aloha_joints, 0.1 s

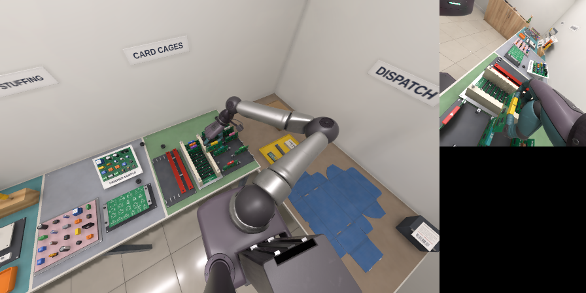R joints 67 80 85 106 -46 67 -71, 437 4 173, 0 2 -100, -15 99 2, 21, tips 17 21 106, 17 72 107, 6 44 64, -9 41 57, -21 41 52. Torso joints 807. Base. Camera 8 128 824, 52 -19 -84, -34 -94 0
[1.176, 1.404, 1.480, 1.845, -0.808, 1.163, -1.242, 0.22, 0.017, 0.021, 0.106, 0.017, 0.072, 0.107, 0.006, 0.044, 0.064, -0.009, 0.041, 0.057, -0.021, 0.041, 0.052, 0.807, 0.000, 0.000, 0.000]

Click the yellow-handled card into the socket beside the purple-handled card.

[0.957, 1.398, 1.460, 1.738, -0.816, 1.093, -1.149, 0.07, 0.017, 0.028, 0.105, 0.018, 0.065, 0.105, 0.006, 0.045, 0.063, -0.010, 0.042, 0.057, -0.021, 0.041, 0.052, 0.806, 0.000, 0.000, 0.000]
